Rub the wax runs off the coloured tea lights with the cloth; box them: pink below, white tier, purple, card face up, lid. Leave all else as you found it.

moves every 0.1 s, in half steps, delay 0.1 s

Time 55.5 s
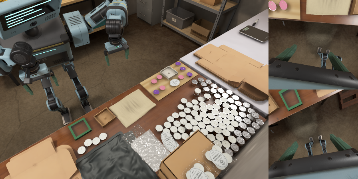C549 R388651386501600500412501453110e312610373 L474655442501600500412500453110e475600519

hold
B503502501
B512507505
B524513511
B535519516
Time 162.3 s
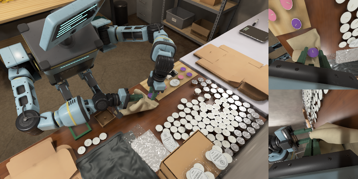C549 R509668385592524532477597492003e386658342 L522671389481598493518496402036e530626469

L552506560497536497500e514506546
L557510586493560494500e515508570
L561510605495574493500e513512581
L564510612495580493500e509514586
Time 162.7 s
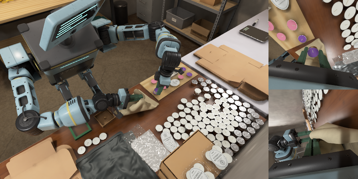C549 R509668385592524532477597492003e386658341 L532672401481598495491494401036e532628479

L564510614495582493500e505514587
L565512616495584493500
L564512614495584493500
L566512613494584492500
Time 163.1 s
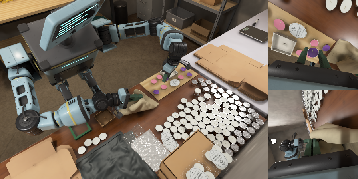C549 R509668385592524532477597492003e386658342 L546675426486599501434492425036e533632498

L566510613492584492500
L564510612495582493500
L562510608495580493500
L559512601495578493500
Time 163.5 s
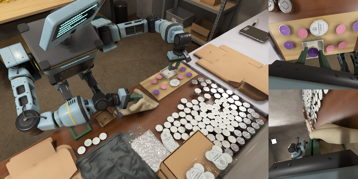C549 R509668385592524532477597492003e386658342 L561677451493600503402494479036e530636517

L555516592495572493500
L546524576495558493500
L527540547497536497500
L511550521499518498500
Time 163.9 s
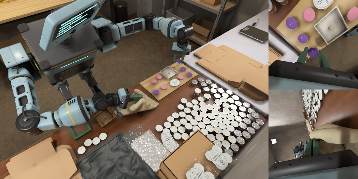C549 R509668385592524532477597492003e386658342 L573681471499600501405499531036e525639529

L505542507
L501526502
hold
L499502498500500500510
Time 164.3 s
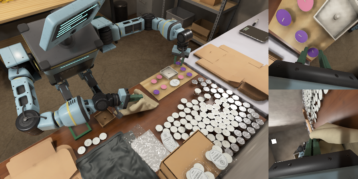C549 R509668385592524532477597492003e386658342 L574690474500600500408500539036e523641531

hold
hold
hold
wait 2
L500478500
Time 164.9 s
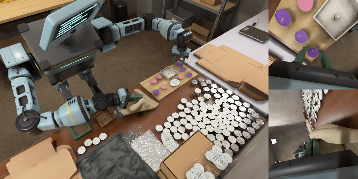C549 R509668385592524532477597492003e386658342 L574690474500600500408500539046e523641531

L499456498500502500500
L488448483500518500500
L476452465500538500500
L459466439500564500500
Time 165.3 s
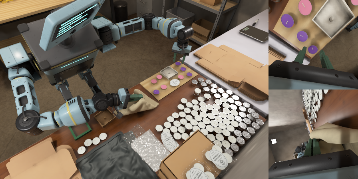C549 R509668385592524532477597492003e386658342 L573683473500600500410500544046e524640530

Re500500500 L445484419500586500500e514484468
L437496410501596502500
L436498408499598503500
L436504408499600503500
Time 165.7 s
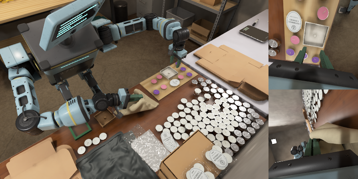C549 R509668385592524532477597492003e386658342 L562678456501600501451500587046e527637523

L436502408498600501500
L434500409498600501500e520484435
L434500409498600501500e515482428
L437500410498598501500e513484425
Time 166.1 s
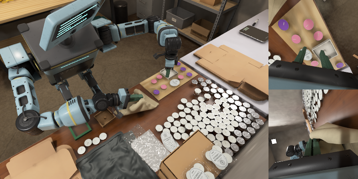C549 R509668385592524532477597492003e386658342 L548678436500600500525500597046e531635510

L440504412501590502500
L449510426500574500500
L458518442498554501500
L473526462498528501500
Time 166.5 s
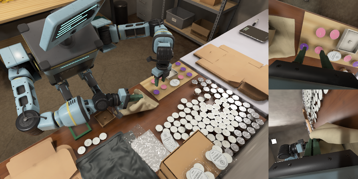C549 R509668385592524532477597492003e386658341 L535679417501600501580499559046e534632493

L486530478498510501500
L493520490
hold
hold
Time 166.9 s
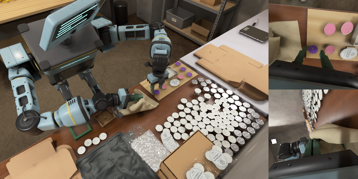C549 R509668385592524532477597492003e386658341 L531684411500600500588500548046e534634488

hold
L500506500500484500500
L500512500500466500500
L500518500502452499500e500500500
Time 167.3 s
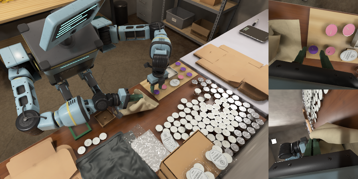C549 R509668385592524532477597492003e386658341 L530685411500600500583500555046e534635488

L500522500502444499500e500500500
L499522498500456500500
L500518500500476500500
L500510500
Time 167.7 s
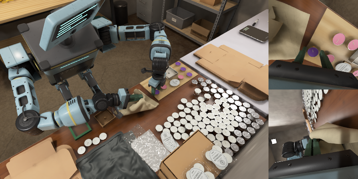C549 R509668385592524532477597492003e386658341 L530690411500600500560500580046e534635488

L500504500500498500495
hold
L500500500500500500495
hold
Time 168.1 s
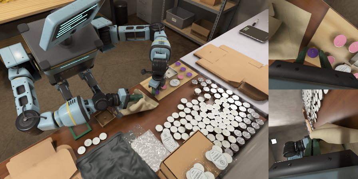C549 R509668385592524532477597492003e386658341 L530691411500600500558500582037e534636488

L500500500500500500495
hold
L500500500500500500495
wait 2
L500480500
L499460498500498500500
L498454496502480499500
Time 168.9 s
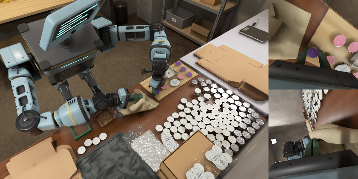C549 R509668385592524532477597492003e386658341 L530689411500600500558500582036e534635488

L499458494504456500500
L500468489509432500500e496478471
L498478486511414500500e495476467
L497482484511406500500
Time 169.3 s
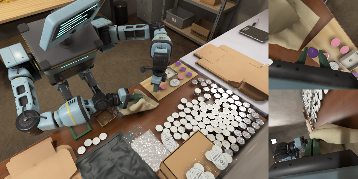C549 R509668385592524532477597492003e386658342 L530680410499600504530497595036e533632484

L496488486511404500500
L496492486511404500500
L497492484511404500500e495488474
L497492482511404500500e494486476
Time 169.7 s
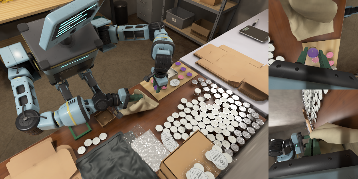C549 R509668385592524532477597492003e386658342 L530677407494599510459489590036e532629478

L495492483511404500500e496490480
L495494485511404500500e497494484
L497494482511404500500e498496486
L497492482511404500500e494492487
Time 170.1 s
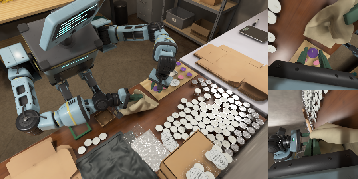C549 R509668385592524532477597492003e386658342 L529676403486598511409483538036e531627473

L497492482511406500500e497492493
L497492482511406500500e498494494
L498494481511404500500e497492499
L498494479511402500500e497488499
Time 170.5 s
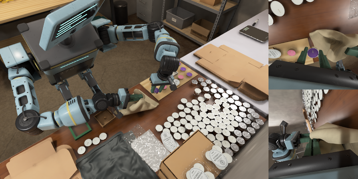C549 R509668385592524532477597492003e386658342 L528674399480598506407483466036e530626471

L498492479511404500500e497488499
L495492478511404500500e497486497
L493494479511406500500e497486497
L487494480509418500500
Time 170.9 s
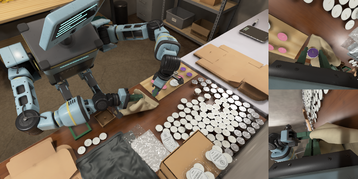C549 R509668385592524532477597492003e386658342 L527672394478598498455488411036e530623471

L483494481506436499500
L476498484504462500500
L471498489
L482500493500498500500
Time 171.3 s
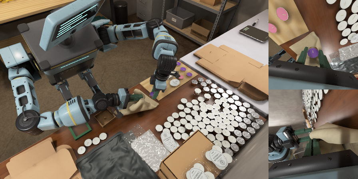C549 R509668385592524532477597492003e386658342 L523671390480598493501493400036e529621470

L495500498
hold
hold
L477504497500496500500
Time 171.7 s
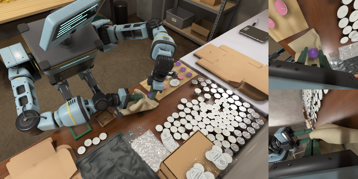C549 R509668385592524532477597492003e386658342 L521671389480598493502493400036e529621469

L458506494
L463502496497518499500e496490495
L477498497495530498500e497494499
L489498494503482501500e497494493
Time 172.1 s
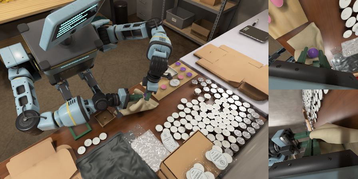C549 R509668385592524532477597492003e386658342 L514672388480598493495492400036e528620469

L498500490516420506500e493486490
L503498486521392508500
L501500487520402506500
L499502498505482502500
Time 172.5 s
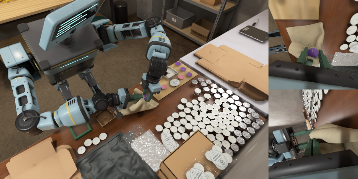C549 R509668385592524532477597492003e385658341 L514672386480598493549504413036e527617467

L496498506486568497500e505508511
L495500513476606495500
L494500511480598494500
L496500502497518499500e500500500
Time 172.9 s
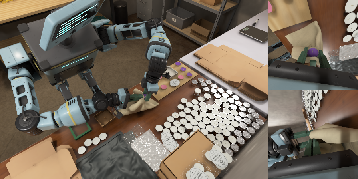C549 R509668385592524532477597492003e385658341 L513672388480598493506494400036e528619468

L500500491513432505500
L503500486521394508500
L503500488520402506500e490482487
L499500498503482501500e497490497
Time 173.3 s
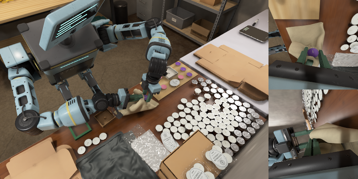C549 R509668385592524531477597492003e385658341 L514672386480598493549504413036e527618467

L494500507485568496500
L495500513478606494500
L495502513481600495500e507514512
L497500503496520500500
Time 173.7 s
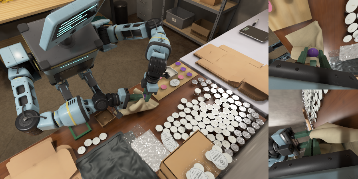C549 R509668385592524532477597492003e385658341 L513673388481598493506494400036e528620468

L500500491513434505500
L503502486523394508500e491486484
L503502488520402506500e491482489
L498498496503482501500e497494499
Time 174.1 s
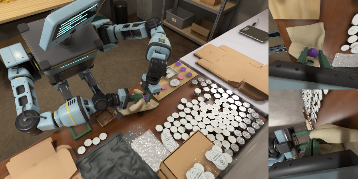C549 R509668385592524531477597492003e385658341 L514673386480598494549504413036e527618467

L496498506485568496500
L495500513478608494500
L493502514481598495500e507512512
L497502503496518500500
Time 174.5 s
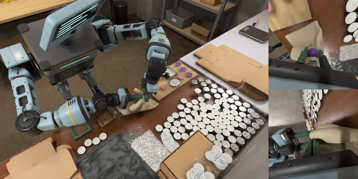C549 R509668385592524532477597492003e386658341 L513673388480598493506494400036e528620468

L500500491513434505500
L503502486523396508500
L505500487520398506500e490480487
L507494497507462501500
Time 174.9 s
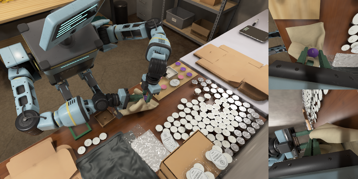C549 R509668385592524531477597492003e385658341 L514674386480598494549504413036e527619467

L514490507493530499500
L531492517488552498500
L542496521490546498500
L531498515495526498500
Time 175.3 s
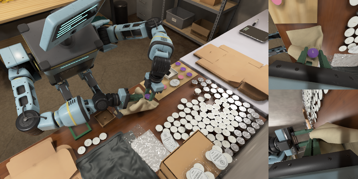C549 R509668385592524532477597492003e386658341 L518672388480598493535500406036e528619468

hold
hold
hold
hold
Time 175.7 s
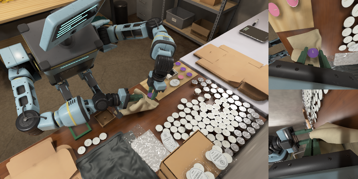C549 R509668385592524532477597492003e386658341 L521672390480598493528499404036e529620470

hold
L517502508499502498500
L533504521500504496500e505500515
L539518551503512488500e508496538
L537532576506522478500
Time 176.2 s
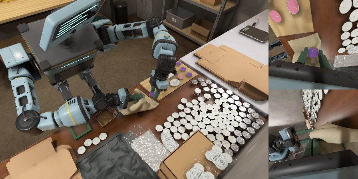C549 R509668385592524532477597492003e386658341 L526672393483598494526498403036e529620472

L531542582507524475500
R500502500499500503500 L523546573506522478500
R492508497496500515500 L513552545503514488500
R485516496489500531500 L506556519502506495500
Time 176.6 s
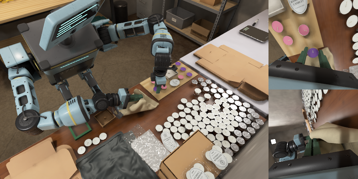C549 R509668385591527532475596491003e386658342 L531682409499600499509499400036e532622485

R475524493483500547500 L502544506
R468530492479500557500 L500528500
R463532490479500562500 L498512501
R463532490479500563500 L500504500500500500510
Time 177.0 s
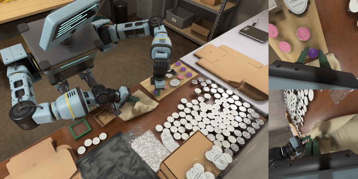C549 R503674383575561525443580480003e388642341 L532691410500600500508500400036e533626487

R463530490478500564500 L500500500
R463532490478500564500
R465536489479500562500
R467540490478500560500
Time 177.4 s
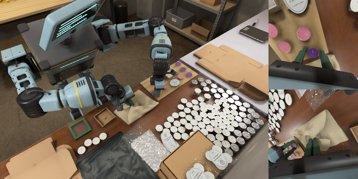C549 R495681381538592513413540470003e399630349 L532691411500600500508500400046e533626487

R478546494482500554500
R488550497486500543500
R495542498490500526500
R497528499494500511510
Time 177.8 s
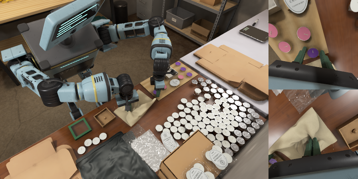C549 R491691380503600502406503467003e413630362 L532691411500600500508500400046e533626487

R495516498
R490510498500500500519
R489508496
R489506496500500500513
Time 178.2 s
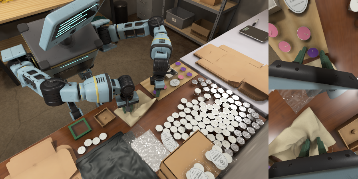C549 R489693380500600500405500467025e414631363 L532691411500600500508500400046e533626487

R487506495500500500500
R489508496500500500513
R489506496500500500500
R489506496
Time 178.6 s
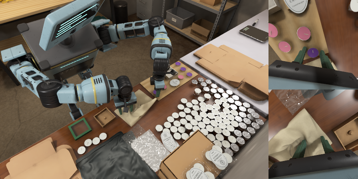C549 R487693379500600500406500467050e412631361 L532691411500600500508500400046e533626487

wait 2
R497506499
hold
R497504499 L502496499
R497486499 L503478501e497486503
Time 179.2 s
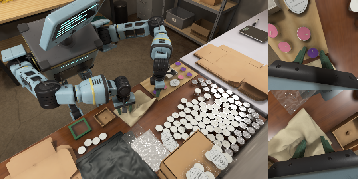C549 R486693378501600500406501467050e411630359 L532691411500600500508500400046e533626487

R499462498 L507462506e496480506
R497426499 L529464527e499490527
R492404497 L551478548e502510549
R465412485500496500500e464446483 L552496549e505528548
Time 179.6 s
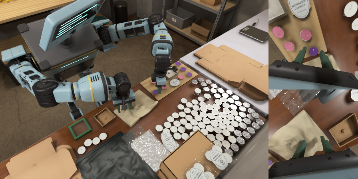C549 R485684378500600500406500467050e410626359 L535684413500600500508500400046e532623489

R434436468500492500500 L539508535e503524532
R410462454500490500500 L520506515
R395486449500490500500 L504502505
R388496448501488502500
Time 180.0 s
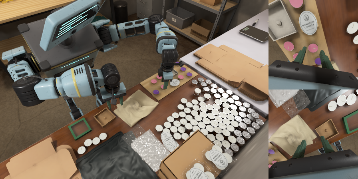C549 R472670372501600500407500462050e397616351 L543685421500600500508500400046e533628497

R388498448501488502500e392498447 L500500500
R390496447501488502500e388496457
R388496448501488502500
R387498446501488502500
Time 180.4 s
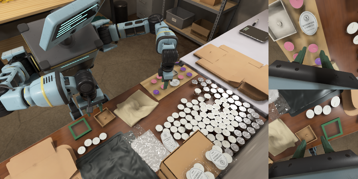C549 R448668360501600499411500454050e373615339 L543685421500600500508500400046e533627497

R390498447501488502500
R388498448501490502500e380512491
R391498449501490502500
R399496452500488500500
